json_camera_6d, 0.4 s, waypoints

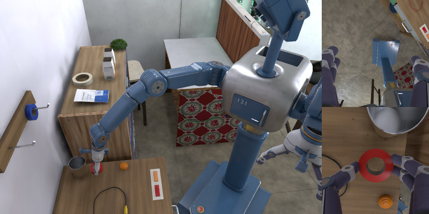R -317 295 1163, -23 77 60, -20 -64 74, 53, tips 0 -35 145, 12 35 146, -12 35 146. L 327 172 599, 0 76 65, -78 -41 47, 126, tips 0 75 145, 12 -74 147, -12 -74 147. Camera 1901, 0 -76 -65
{"right": {"position": [-0.317, 0.295, 1.163], "rotation": [-0.953, -0.047, -0.298, -0.200, -0.640, 0.742], "gripper": 0.053, "thumb": [0.000, -0.035, 0.145], "index": [0.012, 0.035, 0.146], "middle": [-0.012, 0.035, 0.146]}, "left": {"position": [0.327, 0.172, 0.599], "rotation": [-0.624, 0.512, -0.591, -0.782, -0.407, 0.473], "gripper": 0.126, "thumb": [0.000, 0.075, 0.145], "index": [0.012, -0.074, 0.147], "middle": [-0.012, -0.074, 0.147]}}

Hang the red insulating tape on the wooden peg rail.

{"right": {"position": [-0.323, 0.270, 1.069], "rotation": [-0.831, -0.299, -0.470, -0.350, -0.376, 0.858], "gripper": 0.038, "thumb": [0.000, -0.022, 0.142], "index": [0.012, 0.024, 0.144], "middle": [-0.012, 0.023, 0.144]}, "left": {"position": [0.327, 0.172, 0.598], "rotation": [-0.624, 0.510, -0.592, -0.782, -0.407, 0.473], "gripper": 0.126, "thumb": [0.000, 0.075, 0.145], "index": [0.012, -0.074, 0.147], "middle": [-0.012, -0.074, 0.147]}}
